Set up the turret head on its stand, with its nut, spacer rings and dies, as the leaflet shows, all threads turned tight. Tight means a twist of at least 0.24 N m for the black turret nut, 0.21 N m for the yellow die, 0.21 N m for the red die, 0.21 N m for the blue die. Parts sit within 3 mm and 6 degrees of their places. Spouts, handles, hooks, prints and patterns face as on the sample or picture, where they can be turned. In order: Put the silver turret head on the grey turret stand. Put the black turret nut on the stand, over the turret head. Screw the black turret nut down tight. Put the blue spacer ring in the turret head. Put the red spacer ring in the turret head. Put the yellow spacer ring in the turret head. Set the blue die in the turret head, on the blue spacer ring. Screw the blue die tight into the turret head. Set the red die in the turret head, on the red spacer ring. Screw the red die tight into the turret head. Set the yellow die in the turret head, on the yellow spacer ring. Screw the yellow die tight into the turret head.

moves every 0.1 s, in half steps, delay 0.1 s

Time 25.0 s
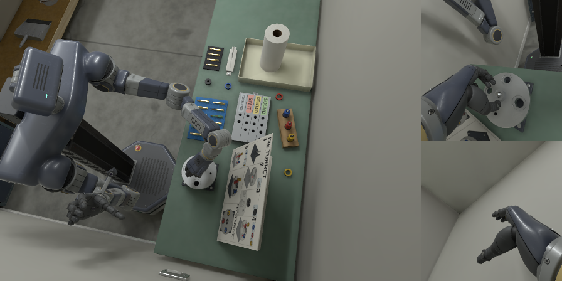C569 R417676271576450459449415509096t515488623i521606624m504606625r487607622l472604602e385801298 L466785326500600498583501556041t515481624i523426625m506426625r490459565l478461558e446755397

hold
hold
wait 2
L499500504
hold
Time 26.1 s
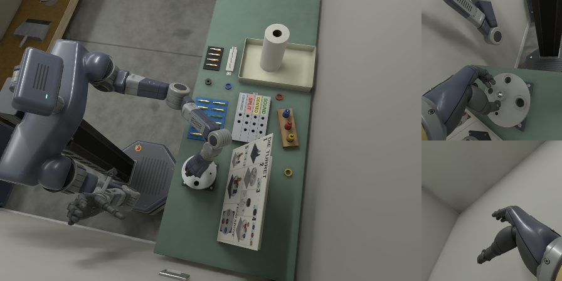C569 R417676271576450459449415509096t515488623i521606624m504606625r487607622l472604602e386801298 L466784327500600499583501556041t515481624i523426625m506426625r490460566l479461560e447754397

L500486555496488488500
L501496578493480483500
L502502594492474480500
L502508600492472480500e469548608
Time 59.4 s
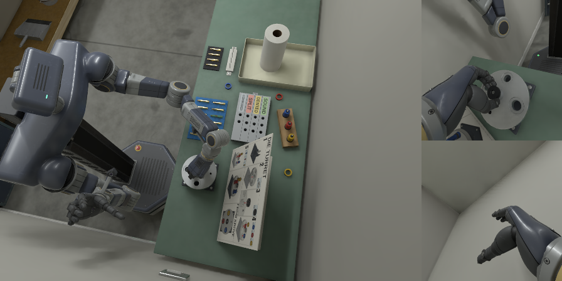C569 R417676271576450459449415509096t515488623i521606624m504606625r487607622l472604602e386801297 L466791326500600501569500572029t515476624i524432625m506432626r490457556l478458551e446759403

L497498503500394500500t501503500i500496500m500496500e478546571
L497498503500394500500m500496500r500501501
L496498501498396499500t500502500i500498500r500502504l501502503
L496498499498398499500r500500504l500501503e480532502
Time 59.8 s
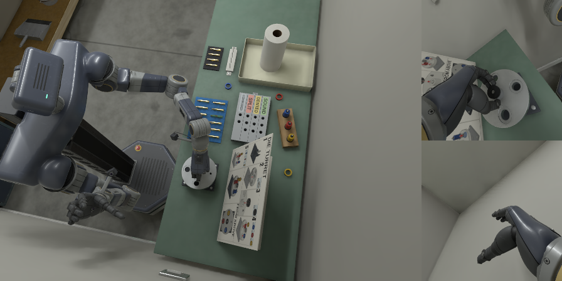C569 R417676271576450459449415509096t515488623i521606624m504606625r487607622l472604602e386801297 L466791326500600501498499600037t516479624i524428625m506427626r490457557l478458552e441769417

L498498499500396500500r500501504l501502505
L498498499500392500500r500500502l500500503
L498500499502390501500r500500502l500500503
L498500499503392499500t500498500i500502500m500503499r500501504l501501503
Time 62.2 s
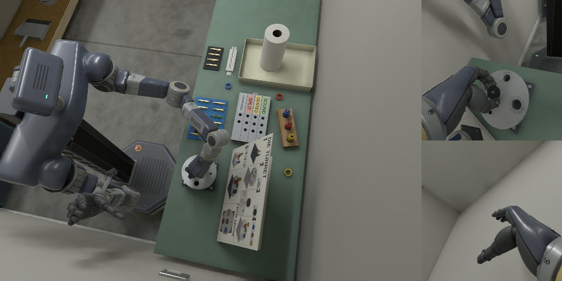C569 R417676271576450459449415509096t515488623i521606624m504606625r487607622l472604602e386801298 L466791326500600500572500570029t516475624i524432625m506431625r490458557l478459552e446759402

L497498501498396499500t501502500i500496500m500496500e479548573
L496498501498396499500t500503500
L496498501500396500500r500501502l501500503
L497498501499396502500t499502500r499500506e480532508
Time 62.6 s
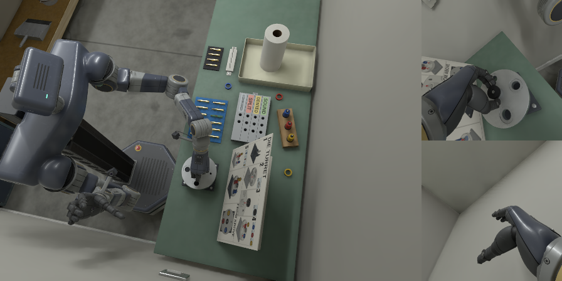C569 R417676271576450459449415509096t515488623i521606624m504606625r487607622l472604602e386801297 L466791326500600501505499600036t516478624i524427625m506427625r491459558l478460553e442769417

L498498499500394500500r499500505
L498498499500392500500r500500503l500500502
L498500499500392500500r500500502
L498500499500392500500r500500502l500500502
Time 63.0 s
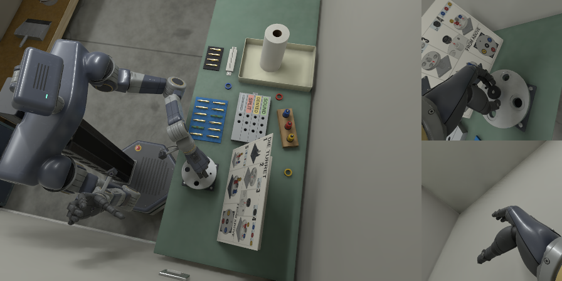C569 R417676271576450459449415509096t515488623i521606624m504606625r487607622l472604602e386801297 L466791326499600500431500573038t515480624i524427625m506427625r490460563l479460556e439774415

L498498499503402499500t500496500i500504500m500504500r500500503l500501503
L499498502503424499500e502484433
Lt500496500i500504500m500504500
L497500503502514501500t500501500i500499500m500499500
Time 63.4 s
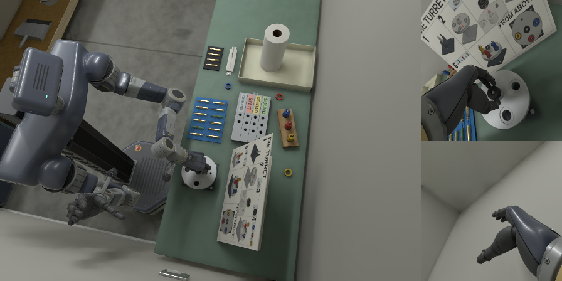C569 R417676271576450459449415509096t515488623i521606624m504606625r487607622l472604602e386801298 L466791326500600499401500510033t515477624i524430625m506430625r490460566l478461559e439773400

L499500504502556501500t501489498i499504499m500504499r500500499l501499499
L499500504500588500500t502475492i498511497m500511496r500500497l501499498e503506573
L499500504500606500500t504463485i498518495m500517493l501500497
L499498502500610500500t502467487m500515494r500500497l500500497
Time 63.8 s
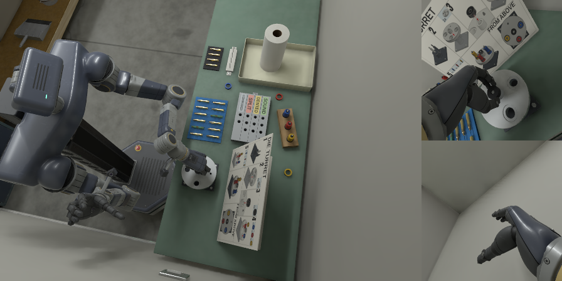C569 R417676271576450459449415509096t515488623i521606624m504606625r487607622l472604602e386801297 L466791326500600501410499544027t516474624i523432625m506432624r490460565l479461558e439774408

L500498500499608502500t501469488r500500497
L500498500497606501500t501472490i498514496m500514495r500500497l500500498
L499498502497606501500t500478493i498511497m500510497r500500497l501499498
L497498501500608500500t500482495i498508498m500508498r500500497l501499498
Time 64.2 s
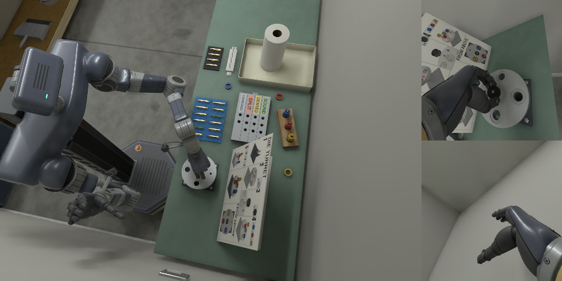C569 R417676271576450459449415509096t515488623i521606624m504606625r487607622l472604602e386801297 L466791326500600501471499596026t516473624i524433625m506432624r491460561l479461555e439772418

L498500499500608500500t499487497i499506499m500506499l500499498
L498500499499610502500t499490497i499505499m500505498r499499498l500500498
L497498501497600501500t499490498i499504499m500504499l500499498e521442427
L497498501498578499500t499491498r500499498
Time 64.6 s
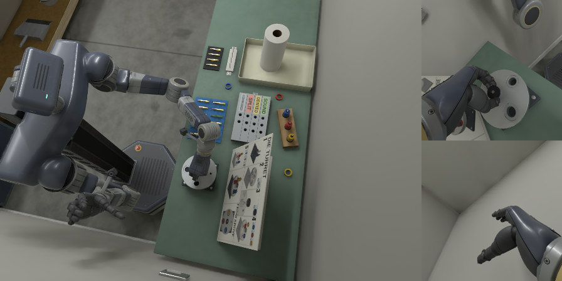C569 R417676271576450459449415509096t515488623i521606624m504606625r487607622l472604602e386801297 L466791326500600501551499586027t516474624i524432625m506432625r490460558l479460553e444763408

L497498501498550499500t499487497i499506499m500506499r500499499l500499499
L497498501500522500500t499486496m500506498r500499499
Lt499484496i500508499m500507498r500498499
Lt499485497i500507499
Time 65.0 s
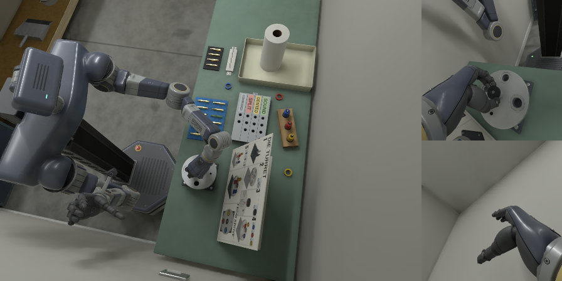C569 R417676271576450459449415509096t515488623i521606624m504606625r487607622l472604602e385801298 L466791326499600500581501559027t516474624i523432625m506432625r490459557l478458551e446756398

Lt499487497m500506498
L497498501501490498500t500493498i499503499m500504499
L497500501501470498500t500499500i499500500m500501500r500501500
L497500501500446500500t501501500i500498500m500499500
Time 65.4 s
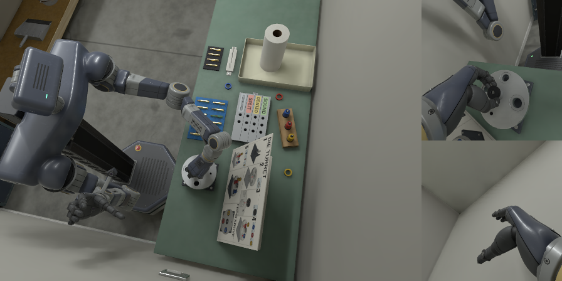C569 R417676271576450459449415509096t515488623i521606624m504606625r487607622l472604602e385801298 L466791326500600501579500561027t515475624i524433626m506432625r490457556l478458551e446756399

L499500502500420500500t501502500i500497500m500497500e489542568
L499500502500404500500t501503500i500496500m500496500
L497498501498398499500i500496500m500496500
L497498501498398499500r500500502l500501501
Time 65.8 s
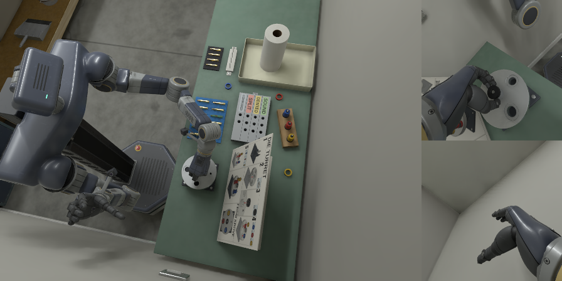C569 R417676271576450459449415509096t515488623i521606624m504606625r487607622l472604602e386801297 L466791326500600501534499594033t516478624i524430626m506429625r490458556l478458551e444765412

L496498501500400500500r500500504l501503503
L496498501500398500500t500501500r500501503l500502505
L498498499500398500500r500501506e496508486
L498500499500398500500t499501500l500500502
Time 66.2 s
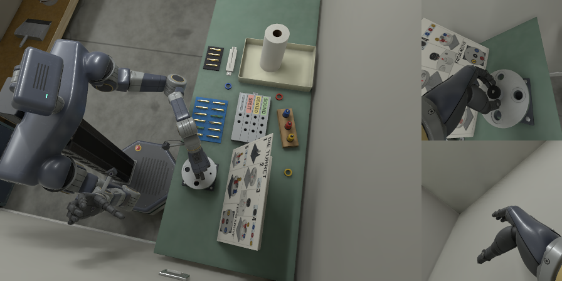C569 R417676271576450459449415509096t515488623i521606624m504606625r487607622l472604602e386801297 L466791326500600500458499591038t516479625i524427626m506427625r491459559l479461554e439772418

L500500500500398500500r499501504l501500502
L498498499500408500500t500495500i500506500m500505500r499500503l501500504e507492437
L498498499503428499500r500500502
L499498502503462499500t500495500m500505500l500500502
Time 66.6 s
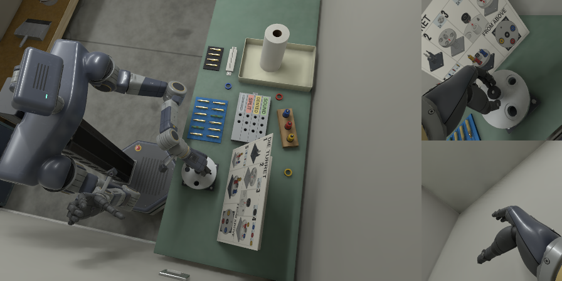C569 R417676271576450459449415509096t515488623i521606624m504606625r487607622l472604602e386801298 L466791326499600499408500539036t515479625i524428626m506428625r490460565l479461558e440772408

L499500502500508500500t500493499i499504499m500503499
L499500504500550500500t501485496i499506498m500506498r500500497l500500497
L499500504502580501500t501483495i499507498m500506497e500502561
L499500504502596501500t500486496m500506498r500500497l501500497
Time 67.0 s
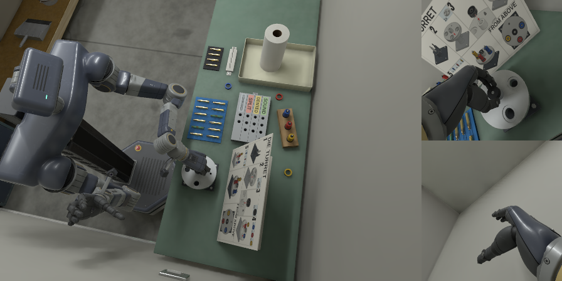C569 R417676271576450459449415509096t515488623i521606624m504606625r487607622l472604602e386801297 L466791326500600500408500540028t516475624i524433625m506432625r490460565l479461559e440772408

L499498502500602500500t500486496i499508498m500507498r500500497l501499497
L499498502497602501500r500500497
L499498502497602501500r500500497l500500498
L499498502500602500500r500500497l500500498
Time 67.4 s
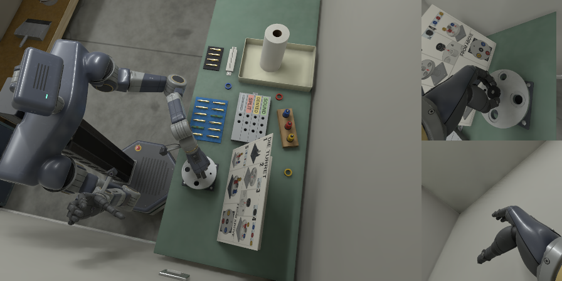C569 R417676271576450459449415509096t515488623i521606624m504606625r487607622l472604602e386801297 L466791326500600501460499592027t516474624i524433625m506432625r490460561l479460555e440771419

L499498502500604500500
L499498502499604502500
L498498499499602502500t499487497r500499498l500499498
L498498499497592501500e518446428
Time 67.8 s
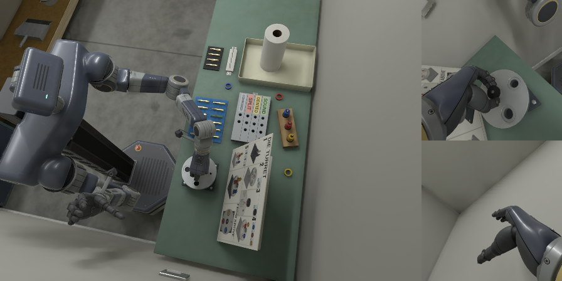C569 R417676271576450459449415509096t515488623i521606624m504606625r487607622l472604602e386801297 L466791326500600501536499593027t516474624i524433625m506432625r490460558l479460553e444765412

L497498501497572501500i499507498m500506498
L497498501500538500500t499493498i499504499m500503499
L497498501500494500500t500499500i500501500m500501500r500500501l500500501
L497498501500454500500t500501500i500498500m500499500
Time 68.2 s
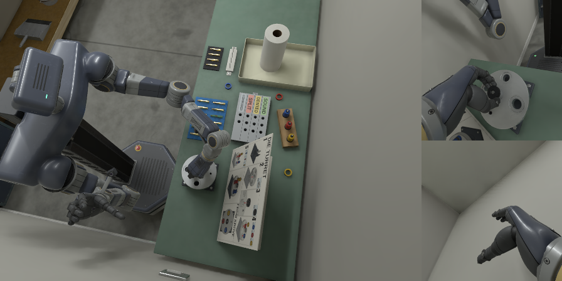C569 R417676271576450459449415509096t515488623i521606624m504606625r487607622l472604602e386801298 L466791326500600500578500563027t516474624i524433625m506432625r491459557l479459551e446756400

L499498502501426498500t500502500i500497500m500497500
L499498502500412500500t501503500i500496500m500496500e487540569
L497498501500406500500i500497500m500496500
L496500501500406500500t500502500m500498500r500501501l500501501
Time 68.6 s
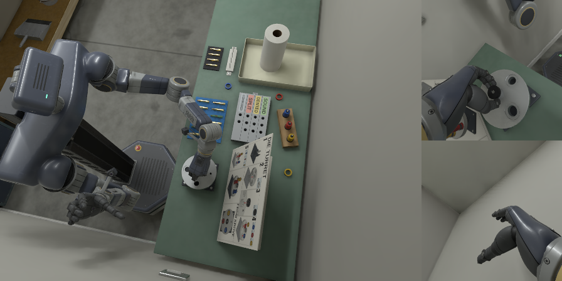C569 R417676271576450459449415509096t515488623i521606624m504606625r487607622l472604602e386801297 L466791326500600500538500592033t516477624i524430625m506429625r491459558l478459552e444764412

L496500501500406500500i500498500m500499500r500500502l500500503
L497498501500406500500t499501500i499499500r499499504l500500503
L497498501500408500500i499499500r499500504l500501503
L498500499500406500500l500500502
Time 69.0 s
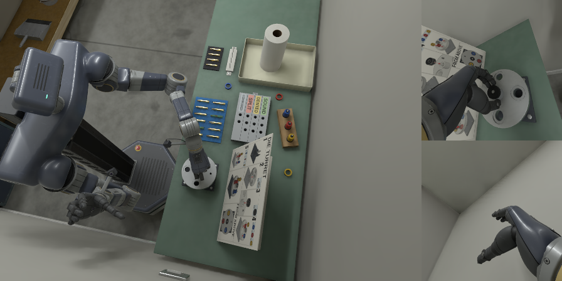C569 R417676271576450459449415509096t515488623i521606624m504606625r487607622l472604602e386801297 L466791326500600501468499595038t516479624i524427625m506427625r490459560l478459555e441770420

L498500499500406500500r500500502l500500502e503498461
L498498499500406500500r500500502
L498498499500406500500r500500502l500500502
L499500502501414498500t500495500i500504500m500505500r500500503l501501502e504490427
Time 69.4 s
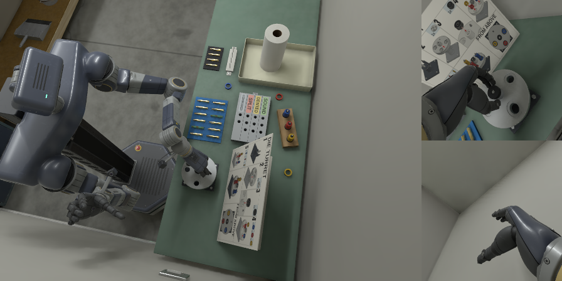C569 R417676271576450459449415509096t515488623i521606624m504606625r487607622l472604602e385801298 L466791326499600500414499551038t515480624i524427625m506427625r490459563l478460557e441770412

L499498502501432498500r500500502l501501502
L499498502502456501500t500495500i500504500m500505500
Lt500501500i500504500m500504500
L497500501500506500500t500499500i500499500m500501500
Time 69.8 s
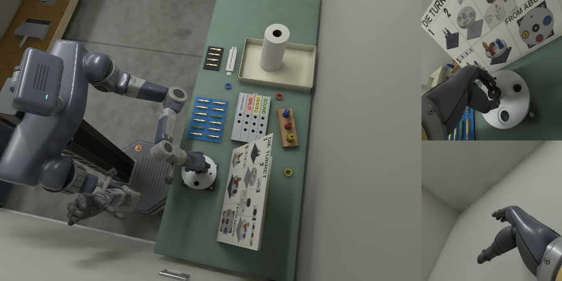C569 R417676271576450459449415509096t515488623i521606624m504606625r487607622l472604602e386801297 L466791326500600500400500502031t515476625i524430625m506431625r490460566l479461560e441769399

L497500501500528500500t502484496i499506498m500507497r500500499l500500499
L497500501500550500500t503468489i498514496m500513494r500500497l501500497
L497500501500574500500t504463485i498517495m499517493e503504566
L497498501500588500500t502473491i499513497m500512496r500500497l501499497
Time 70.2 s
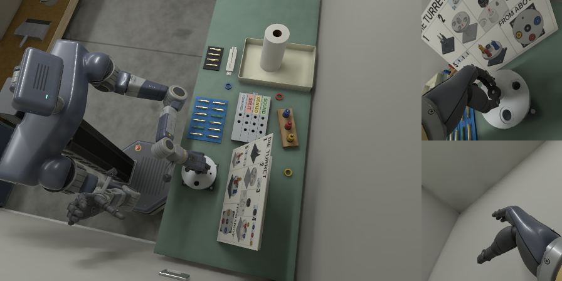C569 R417676271576450459449415509096t515488623i521606624m504606625r487607622l472604602e386801297 L466791326500600500402500521027t516474624i523432625m506433625r490460565l479461558e441770404

L497498501500594500500t502475492r500500497l501500498
L498498499499594502500t501476492i499513497m500511496l500500498
L498498499499594502500t500479493i499512497m500510496r500500497l500500498e500492536
L496500501498594499500t498481494i499510497m500508497l500500498
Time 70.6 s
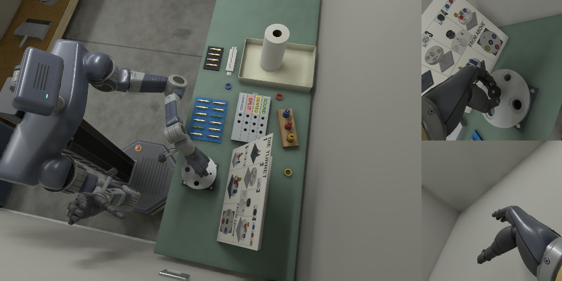C569 R417676271576450459449415509096t515488623i521606624m504606625r487607622l472604602e386801297 L466791326499600501438499579026t517474624i524432625m506433625r490460561l479460555e440770418

L496498501498594499500t497480494i498510497m500508497r500499497l500499498
L496498501500596500500t496478493i498512497m500509497l500499498
L494498500500596500500t496475491i498514496m501510496r500499498l500499498
L494498500500596500500t494475491i499515496m501510496r500499498
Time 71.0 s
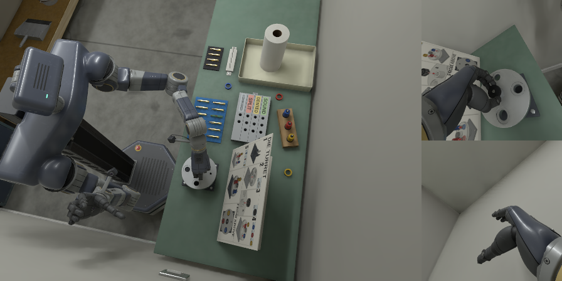C569 R417676271576450459449415509096t515488623i521606624m504606625r487607622l472604602e386801298 L467791326500600501504499600025t520473624i523431625m505434624r490459558l478459553e442767418

L491498501500598500500t491476491l500499499
L491498501499590502500t489475491r499499499
L496498501500568500500e511454438
L495498502500546500500t489476491i498512496r500499499
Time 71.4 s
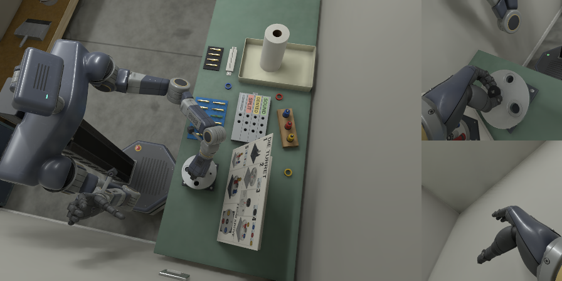C569 R417676271576450459449415509096t515488623i521606624m504606625r487607622l472604602e386801298 L466791326500600500567500574025t521473624i524432625m505434624r490458556l478458551e446759404

L494498504500524500500t489477492i499512497m501508497
Lt487478492i499512497
Lt487478492m501508497
Lt488479492i499510497
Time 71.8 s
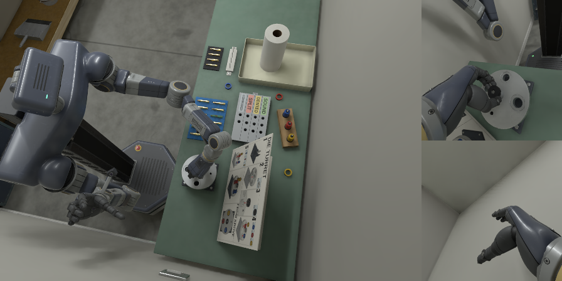C569 R417676271576450459449415509096t515488623i521606624m504606625r487607622l472604602e386801298 L466791326499600499580501560026t520473624i524432625m505433625r490457556l478458551e447755399

L498498499503500499500t494488497i499505499m501506498
L498498499503496499500t501499500i499500500m500501500
L498498499501488498500t501501500i500498500m500499500
L498500499500476500500t500502500i500497500m500498500
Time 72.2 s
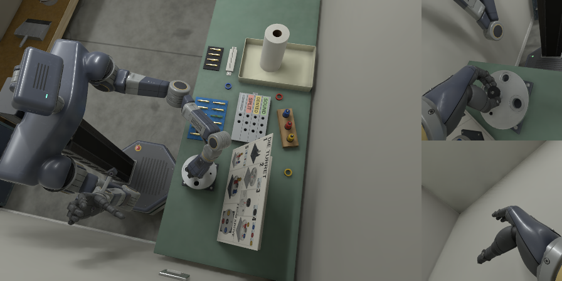C569 R417676271576450459449415509096t515488623i521606624m504606625r487607622l472604602e386801298 L466791326499600500579500561027t519474624i524433625m506432625r490457556l478458551e447755400

L499500502500458500500t500503500i500496500m500497500
L499500502501440498500t499504500i500495500m500496500r500501502l500501501
L497500503501428498500t497504500i500497500r500501504l500502504e490534560
L497498503500424500500t497502500m500498500r500502507l501503504
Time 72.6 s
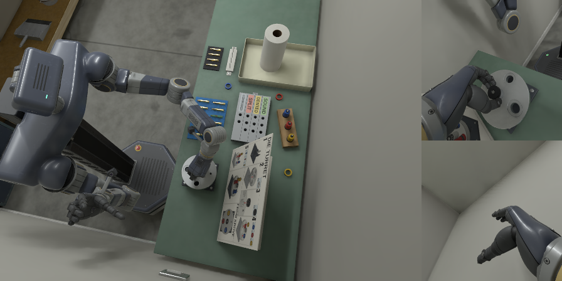C569 R417676271576450459449415509096t515488623i521606624m504606625r487607622l472604602e386801298 L466791326500600500557500582035t519478624i524428625m506429625r490458556l478458551e446760408

L497498501499432502500t497494500i500504500m501504500r500501509l501502507
L497498501500448500500t498494500r500501506
L497500501500464500500t499495500i500504500m500505500
L498500499500482500500t499500500i500504500m500499500
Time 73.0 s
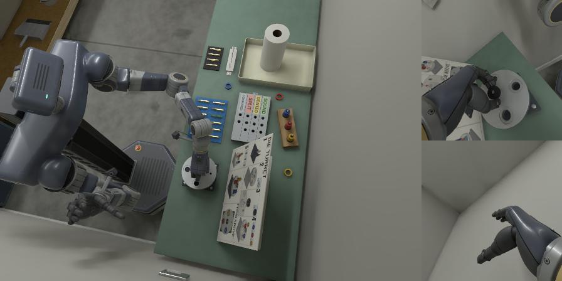C569 R417676271576450459449415509096t515488623i521606624m504606625r487607622l472604602e386801297 L466791326500600500510500599031t516476625i524430625m506430625r490460565l479462558e443766417

Lt500499500i500499500m500501500
Lt501484496i499505499m500507498r500500499l500499499
L497500501500510500500t503471490i498511497m499514495r500500497l501499498
L497498501500526500500t502475492m499511496l501499497
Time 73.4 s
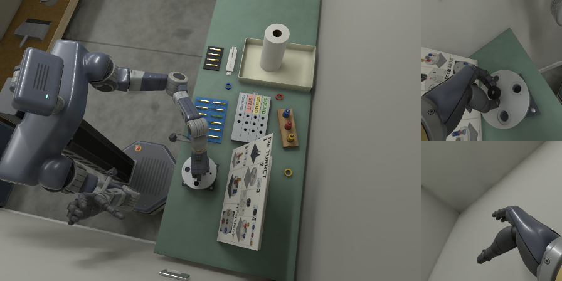C569 R417676271576450459449415509096t515488623i521606624m504606625r487607622l472604602e386801297 L466791326500600501502499600029t515475624i524432625m506431625r490460566l479461559e442767418

L498498499500544500500t502475491i498512496m500512495r500500497e511480480
L498498499500562500500r500500497l500500498
L496498501500576500500t498473490i499514496m501513495r500500497l500500498
L496498501500580500500t495470489i499516496m500514495r500500497l500500498
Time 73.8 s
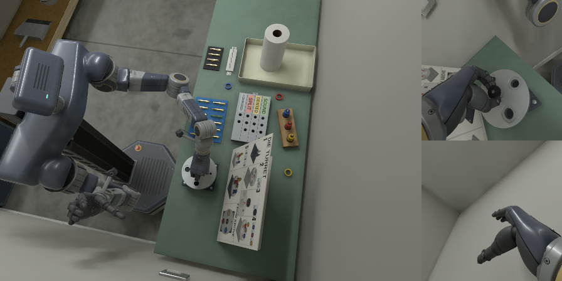C569 R417676271576450459449415509096t515488623i521606624m504606625r487607622l472604602e386801297 L466791326500600501533499594026t521473624i523431625m505433624r490460562l479460556e445763414

L497498501498572499500t493469488r500500497l500499498
L497498501498556499500t490471489l500499498
L497498501500538500500t486476490i499512496m501511495r500499498l500499498
L503498499500518500500t484481492i499508497m501510496l500499498
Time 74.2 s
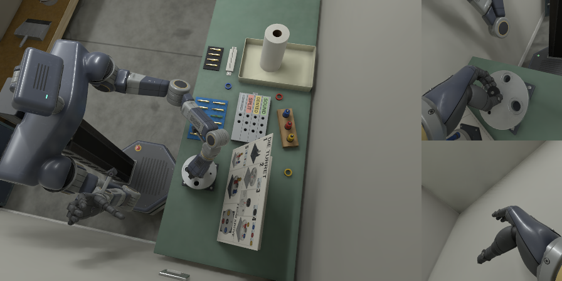C569 R417676271576450459449415509096t515488623i521606624m504606625r487607622l472604602e386801297 L465791326499600500576500565021t525470623i523435625m505433625r491460558l479459553e447757402

L503498497t483485494i499505498m501508497r499499499
Lt484487495i500503499m502508497r499499499
Lt485485495m501510497
L499498496499498497500t494491497i500503499m500506498
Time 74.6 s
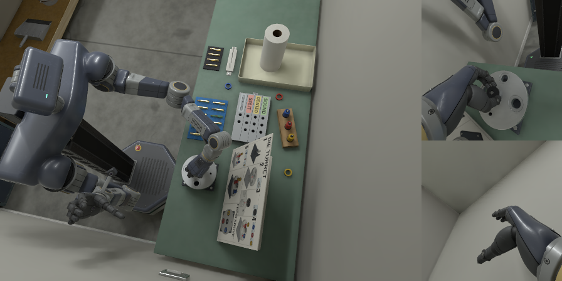C569 R417676271576450459449415509096t515488623i521606624m504606625r487607622l472604602e386801297 L466791327499600500581501559024t520472624i524434624m505432625r490459557l478458551e447755399

L499498496499494497500t502498500i499501500m499501500
L501498498501486498500t503500500i499499500m499499500r500501501e502500513
L501498498501474498500t502501500i499498500m500497500
L501500498501458498500t500502499i500497500m500496500
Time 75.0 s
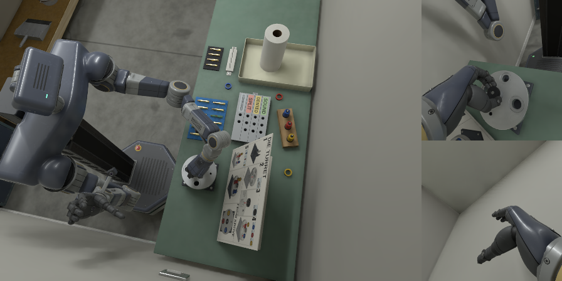C569 R417676271576450459449415509096t515488623i521606624m504606625r487607622l472604602e386801297 L466791326499600500578500563027t521474624i524433625m505431625r490459557l478458551e447755401

L499500502500440500500t498504500i500496500m500496500r500500502l500501501
L497498503498428499500t495505500i500494500m501498500l500501504e489534564
L497498503498424499500t495504500i500497500m501499500r500499504l500501503
L497500501500430500500t495496500i500503501m501504500r500500507l501502507
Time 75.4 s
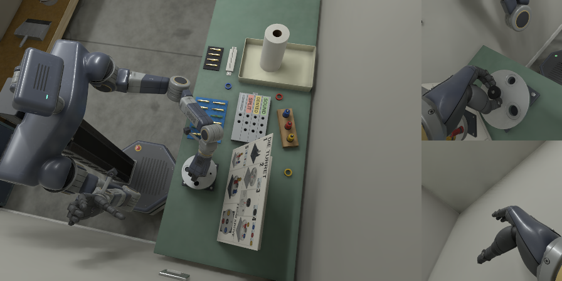C569 R417676271576450459449415509096t515488623i521606624m504606625r487607622l472604602e386801297 L466791326500600500545500589036t520478624i524428625m505427625r490460559l478459553e445762411

L498500499500446500500t497496500i500507501
L498498499500466500500t499496500i500504500m500505500
L497498501500482500500t500497500i500504500m500505500
Lt501494499i499503499m500502499
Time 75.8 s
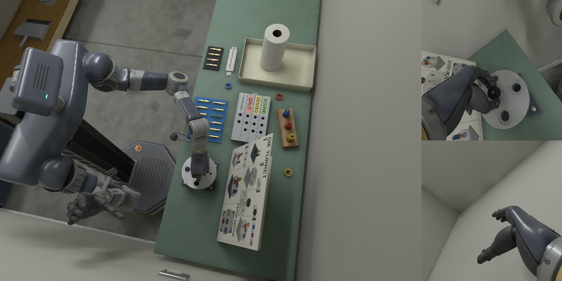C569 R417676271576450459449415509096t515488623i521606624m504606625r487607622l472604602e386801297 L466791326500600500505500600031t515477624i524432626m506431625r490460565l479461559e443766418

L497500501500502500500t502478494i498511497m500509496r500500498l500499498
L499500502500510500500t504464486i498518494m499516493r500500497l501500497
L499498502500524500500t505462483i498520493m499518492l501500497
L497498501500544500500t504463484i497521493m500518493r500500497l501499497
